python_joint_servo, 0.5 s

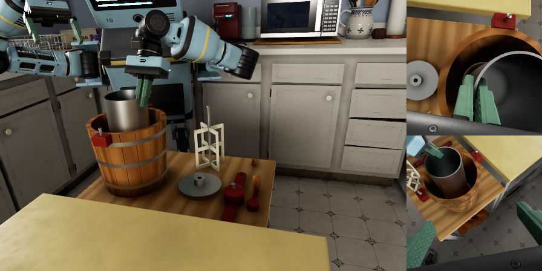R joints 144 55 -48 119 -77 102 30, 439 -220 414, 55 33 -77, 63 -77 11, 110. L joints 130 17 -66 90 -105 94 39, 601 11 253, 38 -24 -89, -51 -86 2, 5. Torso joints 244. Base. Camera 1367 116 477, -91 7 -40, 10 99 -5
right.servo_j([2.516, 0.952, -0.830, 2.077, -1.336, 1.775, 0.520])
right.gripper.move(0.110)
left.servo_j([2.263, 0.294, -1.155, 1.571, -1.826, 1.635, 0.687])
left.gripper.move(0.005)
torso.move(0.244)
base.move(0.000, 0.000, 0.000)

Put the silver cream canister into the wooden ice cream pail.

right.servo_j([2.516, 0.952, -0.830, 2.077, -1.336, 1.775, 0.521])
left.servo_j([2.187, 0.307, -1.192, 1.599, -1.878, 1.578, 0.698])
left.gripper.move(0.000)
